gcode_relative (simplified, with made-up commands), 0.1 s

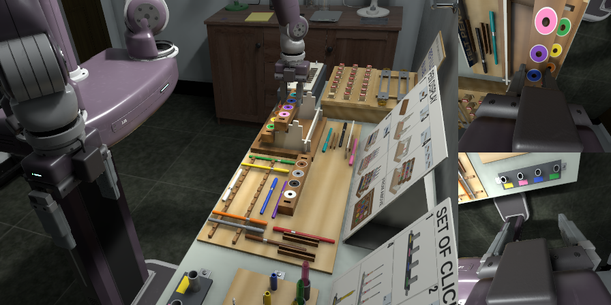R 251 -341 1095, 0 0 -100, 0 -100 0, 94. L 383 398 926, 0 -5 -100, -100 1 0, 36. Base. Camera 612 -634 1459, -33 76 -56, 93 35 -8

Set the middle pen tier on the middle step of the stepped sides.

T2 G91 G1 X0.1 Y-0.3 Z-1.6 A0.0 B0.0 C0.0 S1.4
